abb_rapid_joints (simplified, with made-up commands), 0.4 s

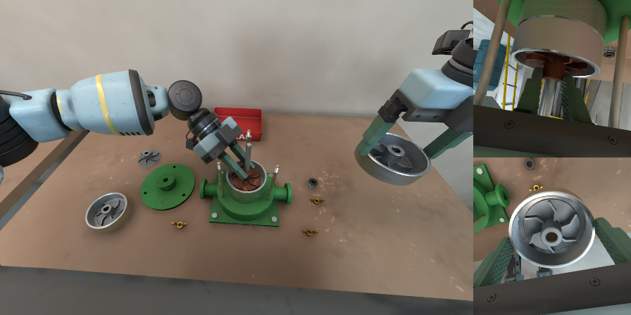R joints 148 56 -96 119 -66 98 -117, 408 -255 266, 0 0 -100, 0 -100 0, 102. L joints 117 32 -98 96 140 -59 106, 441 -2 139, -40 -68 -61, 86 -50 -1, 24. Torso joints 402. Base. Camera 194 5 481, 64 4 -77, 6 -100 0
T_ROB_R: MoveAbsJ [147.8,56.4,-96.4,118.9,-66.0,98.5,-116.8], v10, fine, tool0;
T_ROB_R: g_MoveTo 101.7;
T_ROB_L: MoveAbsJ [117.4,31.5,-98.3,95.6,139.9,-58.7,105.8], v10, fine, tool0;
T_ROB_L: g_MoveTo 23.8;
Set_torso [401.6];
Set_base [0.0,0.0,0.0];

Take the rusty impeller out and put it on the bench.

T_ROB_R: MoveAbsJ [147.8,56.4,-96.3,118.8,-65.9,98.5,-116.8], v10, fine, tool0;
T_ROB_R: g_MoveTo 84.5;
T_ROB_L: MoveAbsJ [120.6,32.2,-95.1,95.8,142.1,-61.8,108.6], v150, fine, tool0;
T_ROB_L: g_MoveTo 10.5;
Set_base [-0.1,0.0,0.0];
